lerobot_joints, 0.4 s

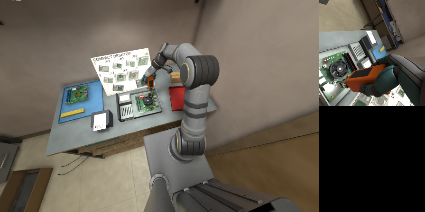R joints 16 26 14 92 35 65 -124, 501 64 224, 21 1 -98, -17 98 -3, 36, tips 14 14 104, 18 62 105, 3 62 105. Torso joints 588. Base. Camera 5 140 743, 48 -14 -86, -28 -96 0
{"j1.pos": 16.1, "j2.pos": 26.2, "j3.pos": 13.6, "j4.pos": 92.5, "j5.pos": 34.7, "j6.pos": 65.0, "j7.pos": -124.0, "grip.pos": 45, "thumb_x.pos": 13.8, "thumb_y.pos": 13.6, "thumb_z.pos": 104.5, "index_x.pos": 18.3, "index_y.pos": 62.3, "index_z.pos": 104.9, "middle_x.pos": 3.4, "middle_y.pos": 62.4, "middle_z.pos": 105.1, "t1.pos": 587.7, "forward.pos": 0.0, "left.pos": 0.0, "turn_left.pos": 0.0}

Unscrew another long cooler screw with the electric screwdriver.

{"j1.pos": 15.9, "j2.pos": 34.7, "j3.pos": 12.3, "j4.pos": 77.8, "j5.pos": 32.1, "j6.pos": 71.1, "j7.pos": -121.4, "grip.pos": 26, "thumb_x.pos": 16.1, "thumb_y.pos": 42.0, "thumb_z.pos": 96.4, "index_x.pos": 17.7, "index_y.pos": 45.7, "index_z.pos": 101.0, "middle_x.pos": 3.7, "middle_y.pos": 53.8, "middle_z.pos": 103.0, "t1.pos": 588.1, "forward.pos": 0.2, "left.pos": -0.1, "turn_left.pos": 0.0}
